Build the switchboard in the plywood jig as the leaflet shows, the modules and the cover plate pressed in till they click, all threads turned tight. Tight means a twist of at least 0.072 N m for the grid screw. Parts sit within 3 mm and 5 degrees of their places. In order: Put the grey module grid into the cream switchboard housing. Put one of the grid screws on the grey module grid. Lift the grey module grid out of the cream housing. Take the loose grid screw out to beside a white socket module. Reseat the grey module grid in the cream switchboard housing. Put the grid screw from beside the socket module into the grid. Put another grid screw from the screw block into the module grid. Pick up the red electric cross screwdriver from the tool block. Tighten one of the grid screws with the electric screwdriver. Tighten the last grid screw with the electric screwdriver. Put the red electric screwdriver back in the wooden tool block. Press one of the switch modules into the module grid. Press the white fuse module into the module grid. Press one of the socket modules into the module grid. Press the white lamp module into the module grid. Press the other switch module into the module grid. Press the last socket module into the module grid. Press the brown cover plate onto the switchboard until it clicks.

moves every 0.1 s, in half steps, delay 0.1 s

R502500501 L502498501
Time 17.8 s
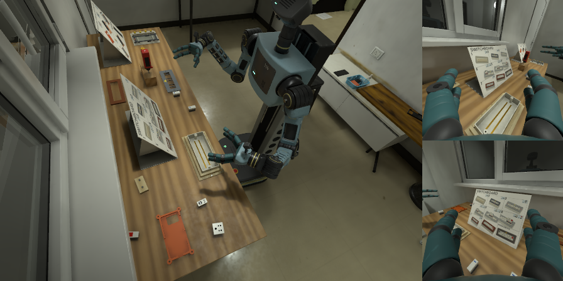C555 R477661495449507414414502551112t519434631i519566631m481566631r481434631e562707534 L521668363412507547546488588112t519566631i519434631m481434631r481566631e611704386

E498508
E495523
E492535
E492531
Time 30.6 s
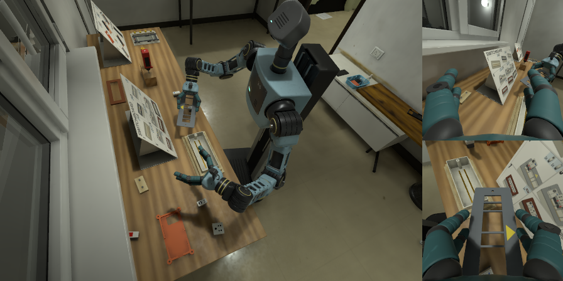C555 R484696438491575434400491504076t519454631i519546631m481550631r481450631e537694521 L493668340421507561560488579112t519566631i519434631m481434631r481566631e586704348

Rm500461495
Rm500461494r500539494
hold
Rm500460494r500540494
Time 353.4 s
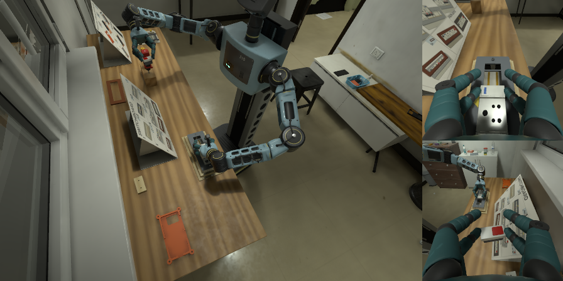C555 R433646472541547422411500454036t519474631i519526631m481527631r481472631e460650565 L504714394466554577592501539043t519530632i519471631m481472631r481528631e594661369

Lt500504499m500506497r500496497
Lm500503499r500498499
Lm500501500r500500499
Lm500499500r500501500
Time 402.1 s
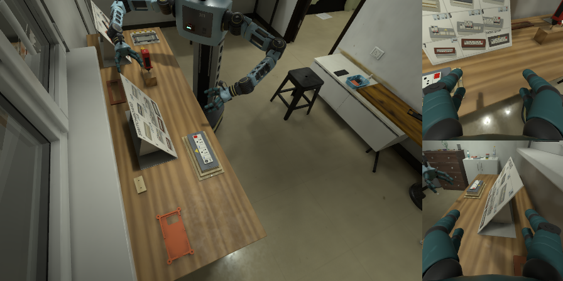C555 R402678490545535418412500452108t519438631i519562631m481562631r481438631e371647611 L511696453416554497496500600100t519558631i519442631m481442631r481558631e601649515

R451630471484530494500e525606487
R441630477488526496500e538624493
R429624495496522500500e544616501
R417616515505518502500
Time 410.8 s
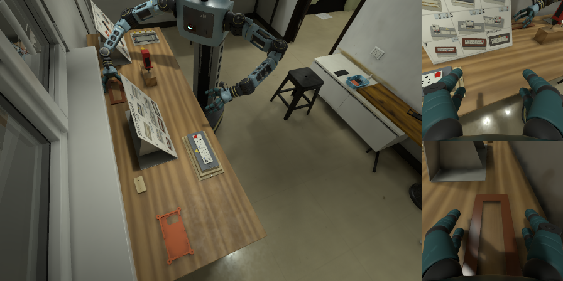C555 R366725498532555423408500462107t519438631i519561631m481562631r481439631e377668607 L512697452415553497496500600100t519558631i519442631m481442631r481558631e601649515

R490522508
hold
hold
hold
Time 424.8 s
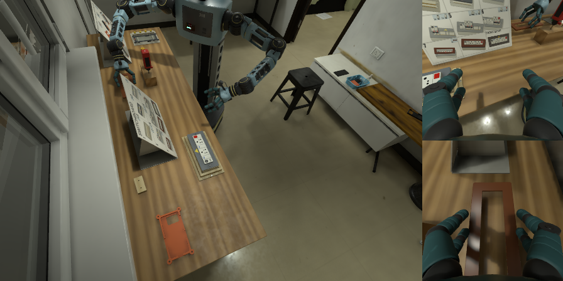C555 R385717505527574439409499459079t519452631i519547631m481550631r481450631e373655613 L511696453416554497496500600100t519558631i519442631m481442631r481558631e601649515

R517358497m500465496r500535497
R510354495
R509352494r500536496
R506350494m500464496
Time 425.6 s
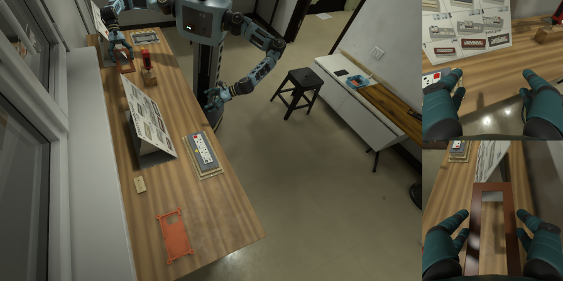C555 R390671504527575439409500459079t519452631i519548631m481550631r481450631e371646612 L511696453416554497496500600100t519558631i519442631m481442631r481558631e601649515

R597424458500488500500m500462495
R615454451498488499500r500539495
R625476448498486499500
R624486449498486499500r500540495
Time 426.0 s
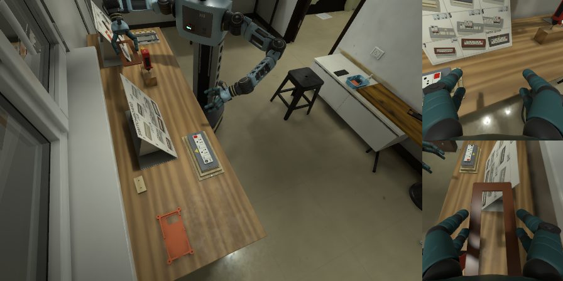C555 R404657497531575441411500454079t519452631i519548631m481550631r481450631e371647598 L511696453416554497496500600100t519558631i519442631m481442631r481558631e601649515

R607490457498488499500m500461495
R583494468500490500500
R551496481r500541495
hold
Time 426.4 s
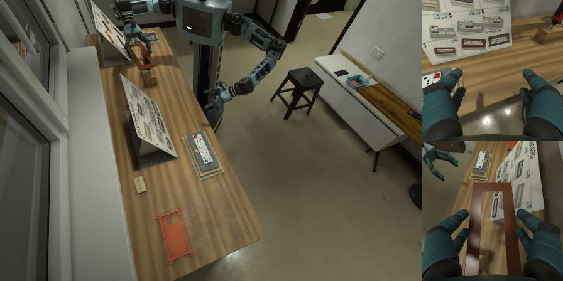C555 R422655489535575443415500448079t519452631i519548631m481550631r481450631e374649583 L511696453416554497496500600100t519558631i519442631m481442631r481558631e601649515

Rm500460495
hold
Rr500542495
Rm500459495
Rr500542495 E509502
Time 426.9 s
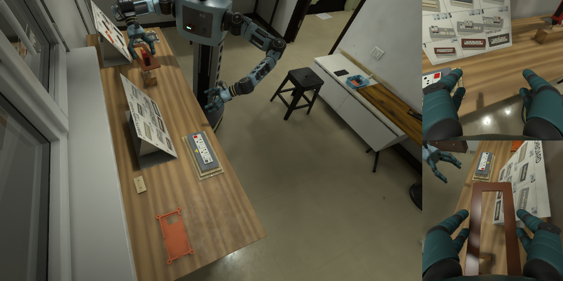C555 R425655488536575444415500447079t519452631i519548631m481550631r481450631e375649580 L511696453416554497496500600100t519558631i519442631m481442631r481558631e601649515

Rm500459494r500543494 E533506
E565511
Rm500458494 E593515
E606518
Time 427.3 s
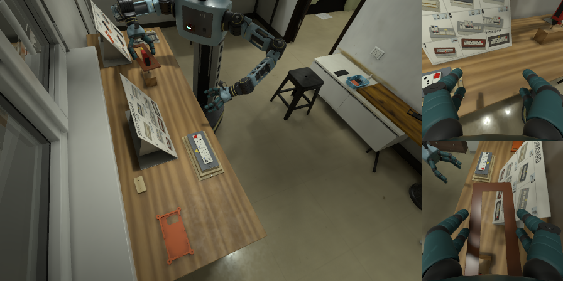C555 R425655488536575444415500447079t519452631i519548631m481550631r481450631e375649580 L511696453416554497496500600100t519558631i519442631m481442631r481558631e601649515

Rr500544494 E599517
E573512
Rm500457494
hold
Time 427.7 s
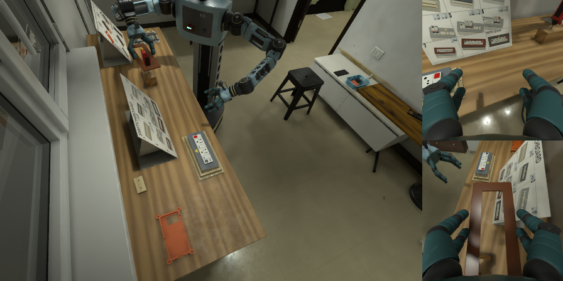C555 R425655488536575444415500447079t519452631i519548631m481550631r481450631e375649580 L511696453416554497496500600100t519558631i519442631m481442631r481558631e601649515

hold
hold
Rm500456494
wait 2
R508504499505498502500
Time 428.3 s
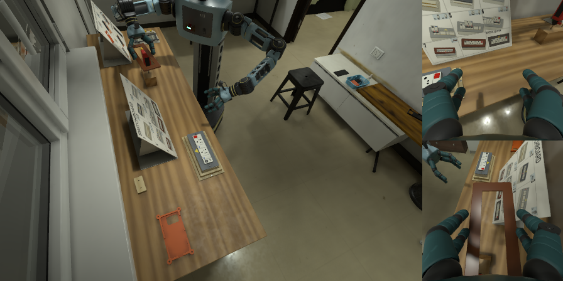C555 R425655488536575444415500447079t519452631i519548631m481550631r481450631e375649580 L511696453416554497496500600100t519558631i519442631m481442631r481558631e601649515

R517508495511494506500
R529512490520490511500
R534514488523488514500
R534514488523490514500e531476438
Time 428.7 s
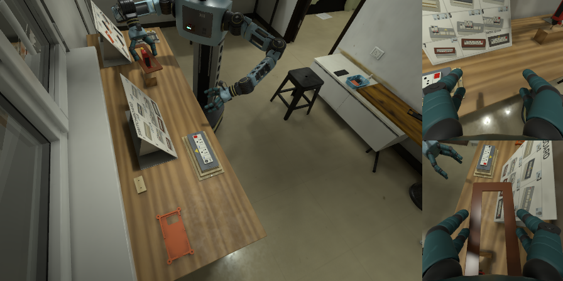C555 R428656487535580451417501444079t519452631i519548631m481550631r481450631e377648576 L511696453416554497496500600100t519558631i519442631m481442631r481558631e601649515

R527510491520492511500
R516506496
hold
hold
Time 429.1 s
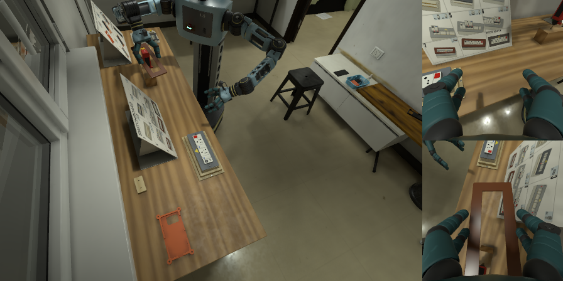C555 R432659485532586461420502440079t519452631i519548631m481550631r481450631e381645567 L511696453416554497496500600100t519558631i519442631m481442631r481558631e601649515

hold
hold
hold
B503503501
B513511505
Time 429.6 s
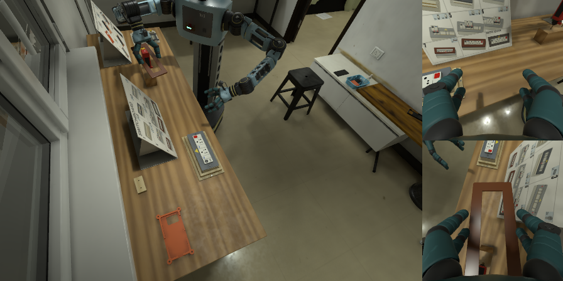C555 R432659485532586461420502440079t519452631i519548631m481550631r481450631e382645567 L511696453416554497496500600100t519558631i519442631m481442631r481558631e601649515

B524521511
B532527515
B533529515
B528525512
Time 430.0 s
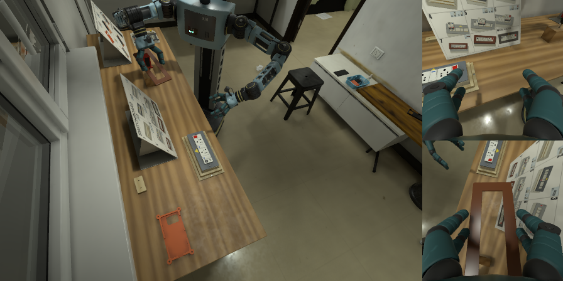C555 R440659469533586462422503437079t519452631i519548631m481550631r481450631e386645552 L520696439416554494492500600100t519558631i519442631m481442631r481558631e607649506

B517515508
hold
B500500500
B500500500
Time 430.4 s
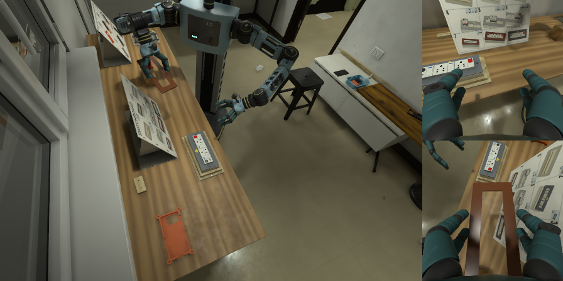C555 R446659460534587463423502436079t519452631i519548631m481550631r481450631e391645539 L527696432416553492490500600100t519558631i519442631m481442631r481558631e614649500

B501501500
B502502501
B503502501
B503502501
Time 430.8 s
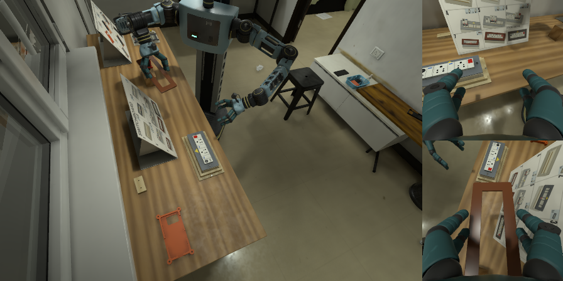C555 R446659459534587463424503436079t519452631i519548631m481550631r481450631e391645538 L527697431416554492490500600100t519558631i519442631m481442631r481558631e613649499

B503503501
B504503502
B504503502
B504504502
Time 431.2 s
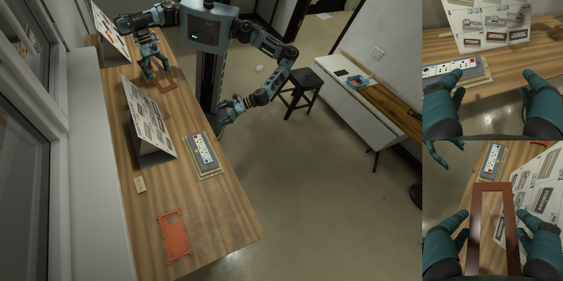C555 R447659457534586463424502435079t519452631i519548631m481550631r481450631e392645536 L528696430416554491490500599100t519558631i519442631m481442631r481558631e614649498

B505504502
B506504502
B506505503
B506506503
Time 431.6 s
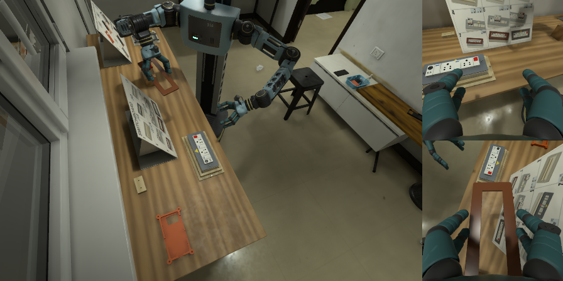C555 R449659454534586463424502435079t519452631i519548631m481550631r481450631e393645533 L530696427416554491489500599100t519558631i519442631m481442631r481558631e616649496

B506506503
B506505503
B507505503
B507506503
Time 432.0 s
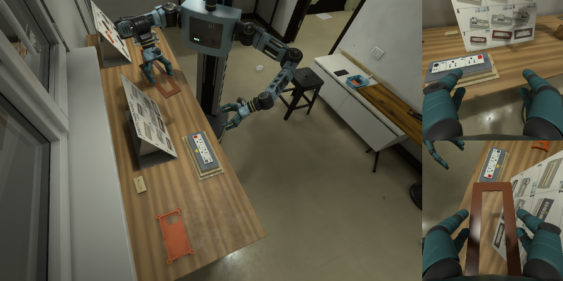C555 R452659450535587464425502434079t519452631i519548631m481550631r481450631e395645528 L533696424416554490488500599100t519558631i519442631m481442631r481558631e618649493

B507507503
B508507503
B508506504
B508506504
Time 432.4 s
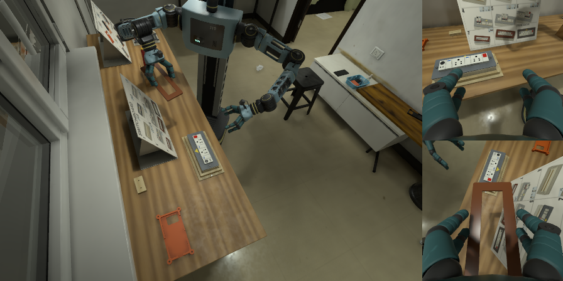C555 R455659445535587464425502433079t519452631i519548631m481550631r481450631e397645523 L536696420416554489487500599100t519558631i519442631m481442631r481558631e620649490

B508507504
B508507503
B508507503
B508507504
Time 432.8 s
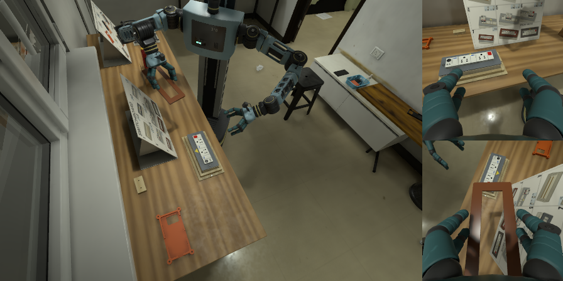C555 R458659440535587464426502433079t519452631i519548631m481550631r481450631e399645517 L539696416416554489486500599100t519558631i519442631m481442631r481558631e623649487

B508507504
B508507504
B508507504
B508507504
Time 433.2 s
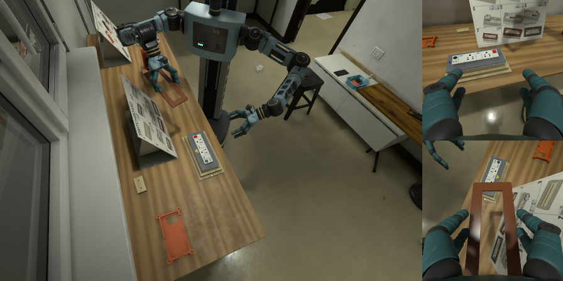C555 R461659435536586465427502432079t519452631i519548631m481550631r481450631e401645512 L543696412417554487485500599100t519558631i519442631m481442631r481558631e626649484

B508507503
B508507503
B508507503
B508507504
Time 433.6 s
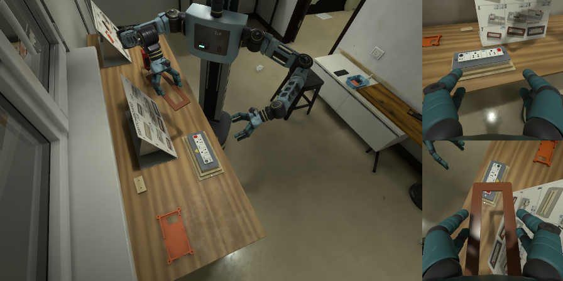C555 R464659430536586465428502431079t519452631i519548631m481550631r481450631e404645506 L546696408417554487484500599100t519558631i519442631m481442631r481558631e628649481

B508506504
B507506503
B507506503
B507506503
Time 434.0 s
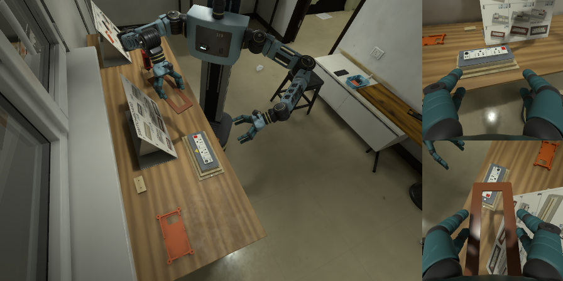C555 R467659426537587466428502430079t519452631i519548631m481550631r481450631e406645501 L550696404417554486483500599100t519558631i519442631m481442631r481558631e631649478

B506505503
B506505503
B506505502
B505505502
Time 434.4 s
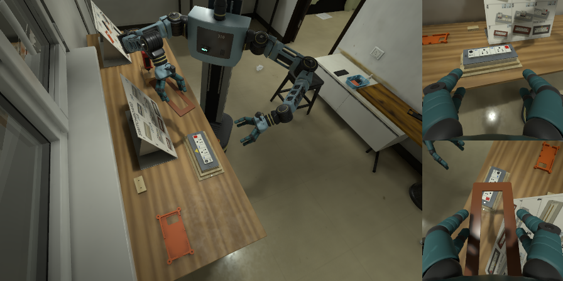C555 R470659422537586466429502429079t519452631i519548631m481550631r481450631e408645497 L553696401417554485482500598100t519558631i519442631m481442631r481558631e633649476

B505504502
B505504502
B504504502
B503503502
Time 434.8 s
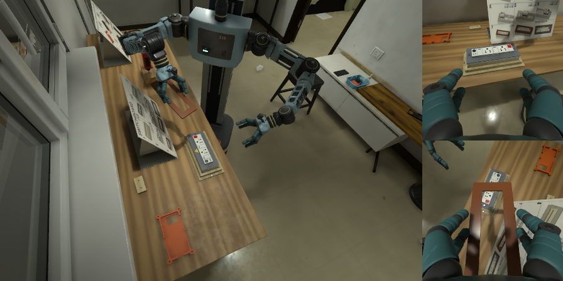C555 R472659419537586466430502429079t519452631i519548631m481550631r481450631e410645493 L555696399417554484481500598100t519558631i519442631m481442631r481558631e635649474

B503502502
B503502501
B502502501
B502502501
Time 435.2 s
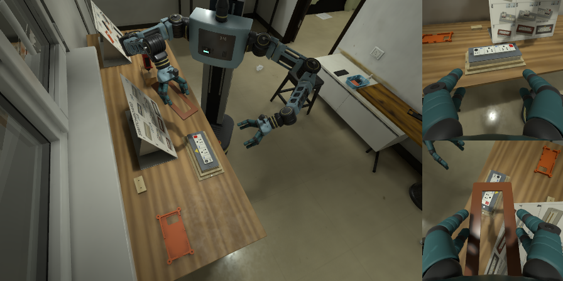C555 R473659417537586466430502429079t519452631i519548631m481550631r481450631e411645491 L556696397417554484481500598100t519558631i519442631m481442631r481558631e636649473

hold
B501501500
hold
B504503502
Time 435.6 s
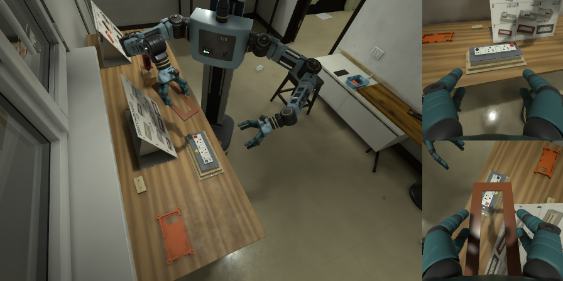C555 R474659417537587466430502429079t519452631i519548631m481550631r481450631e411645490 L557696397417554484481500598100t519558631i519442631m481442631r481558631e636649472

B512510506
B519516508
B518516508
B510509505
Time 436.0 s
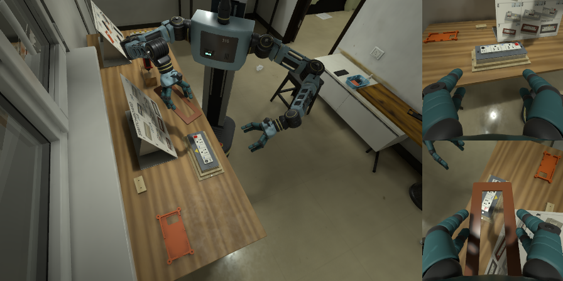C555 R479659409538586467431503427079t519452631i519548631m481550631r481450631e415645483 L562696391418554482479500598100t519558631i519442631m481442631r481558631e640649468

hold
hold
hold
hold
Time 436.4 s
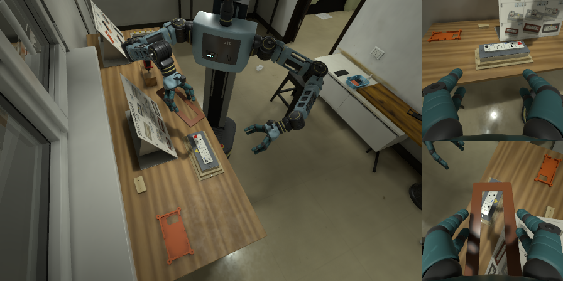C555 R480658408538586467432502427079t519452631i519548631m481550631r481450631e416645479 L564695390418554482479500598100t519558631i519442631m481442631r481558631e643649467

hold
hold
hold
hold
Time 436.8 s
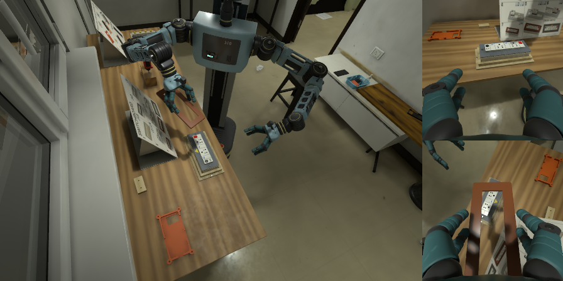C555 R481659407538587467432502427079t519452631i519548631m481550631r481450631e417645479 L564696389417554482479500598100t519558631i519442631m481442631r481558631e642649466

hold
hold
hold
hold
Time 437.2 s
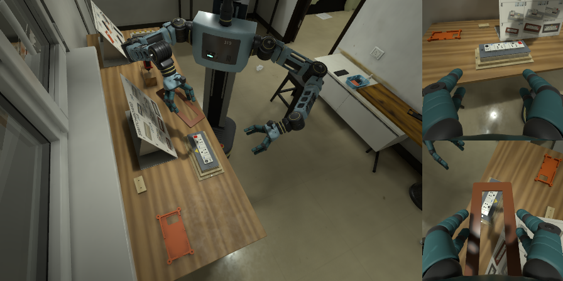C555 R481659407538586467432502427079t519452631i519548631m481550631r481450631e417645479 L564696389418554482479500598100t519558631i519442631m481442631r481558631e642649466

hold
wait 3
R513520493498506498500
R527546482495512497500
R545574470491522496500
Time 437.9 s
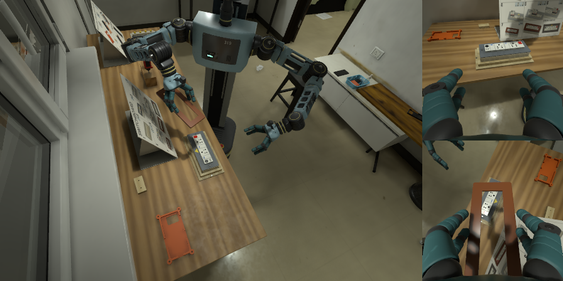C555 R481659407538586467431502428079t519452631i519548631m481550631r481450631e417645479 L564696389418554482479500598100t519558631i519442631m481442631r481558631e642649466

R557594461489528494500
R566606455486530493500
R570612454484532491500
R572614454484532491500
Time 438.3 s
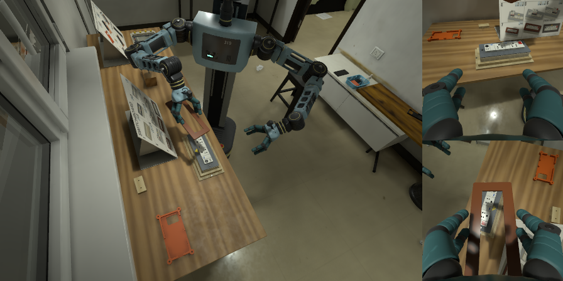C555 R489673400535584458422501438079t519452631i519548631m481550631r481450631e420652476 L564696389418554482479500598100t519558631i519442631m481442631r481558631e642649466

R572616454484532491500
R570616454484532491500e560556477
R565612459484530493500
R547600471
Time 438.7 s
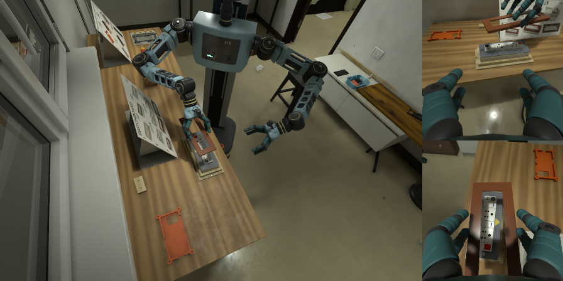C555 R501692391529579446412500453079t519452631i519548631m481550631r481450631e429661473 L564696389418554482479500598100t519558631i519442631m481442631r481558631e642649466

R526582486491512498500
R509552496
R502526502
hold
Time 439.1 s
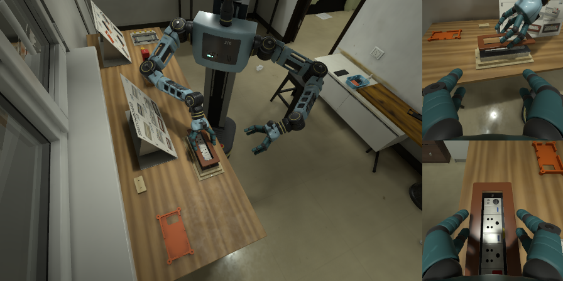C555 R507707387525575439408500461079t519452631i519548631m481550631r481450631e435668472 L564696389418554482479500598100t519558631i519442631m481442631r481558631e642649466

hold
R498500502
hold
hold
hold
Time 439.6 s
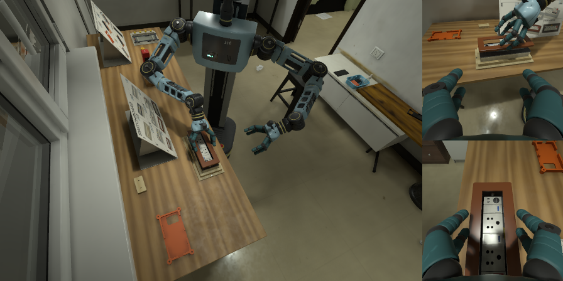C555 R507708387525575439408499462079t519452631i519548631m481550631r481450631e436669472 L564696389418554482479500598100t519558631i519442631m481442631r481558631e642649466

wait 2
R497514503
R497530505502500498500
R497534505
R499528504
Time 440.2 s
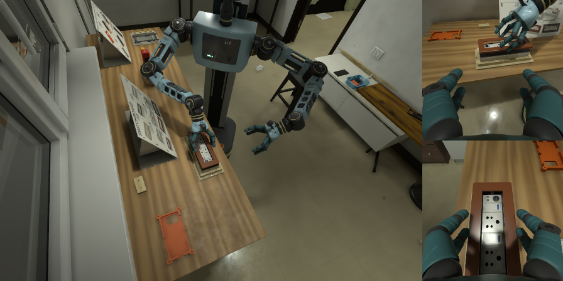C555 R507711387525575439408500462079t519452631i519548631m481550631r481450631e436670472 L564696389418554482479500598100t519558631i519442631m481442631r481558631e642649466

R498516502
hold
hold
hold
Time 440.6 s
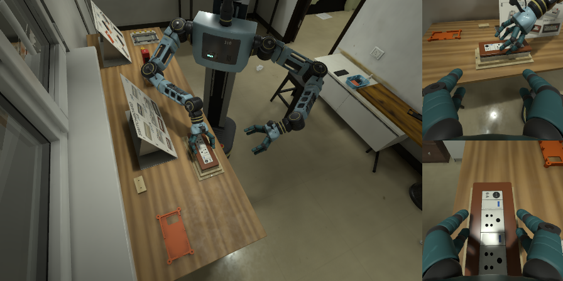C555 R507714387526575439408501462079t519452631i519548631m481550631r481450631e436672473 L564696389418554482479500598100t519558631i519442631m481442631r481558631e642649466

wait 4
Rt500487500i500513500m500467502r500533502
Rt500483500i500518500m500475507r500526507
Rt500484499m500478507r500522507
Rm500481506r500519506
